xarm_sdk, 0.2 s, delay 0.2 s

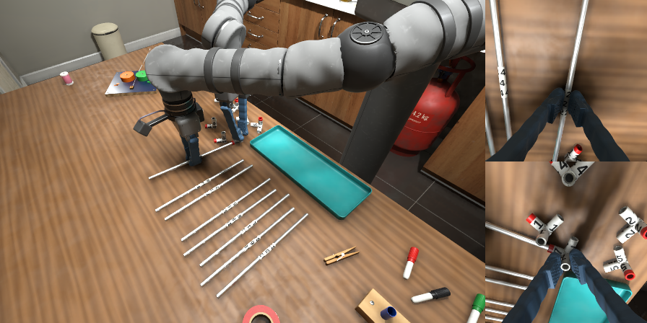R 508 -36 831, -3 18 -98, -77 -63 -9, 11. L 651 -17 813, 0 0 -100, 13 -99 0, 6. Camera 693 458 1300, -24 -62 -74, -92 39 -3
right.set_servo_cartesian([508.0, -35.9, 830.5, -174.9, 9.2, -50.1])
right.set_gripper_position(76)
left.set_servo_cartesian([650.9, -16.8, 812.7, -180.0, 0.0, 7.6])
left.set_gripper_position(44)

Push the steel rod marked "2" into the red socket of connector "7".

right.set_servo_cartesian([511.1, -37.1, 825.5, -174.0, 8.8, -49.9])
right.set_gripper_position(1)
left.set_servo_cartesian([638.7, -20.7, 803.7, -180.2, 1.5, 8.1])
left.set_gripper_position(0)
